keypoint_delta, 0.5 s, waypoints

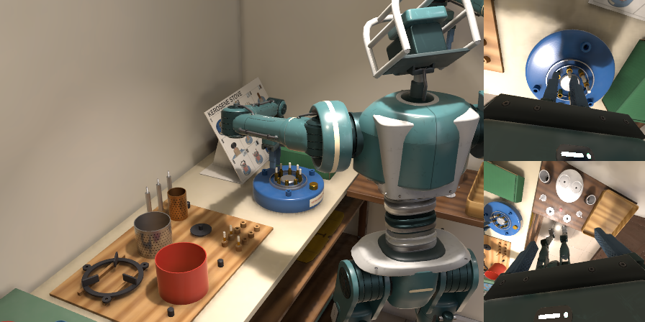R 594 584 1891, 0 100 0, 99 0 12, 110. L 85 966 1843, -1 100 0, 48 0 88, 22. Base. Camera 1101, -1 46 89, 100 3 0

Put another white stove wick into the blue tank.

R499500500 L409515336500500499500500499 B500500500
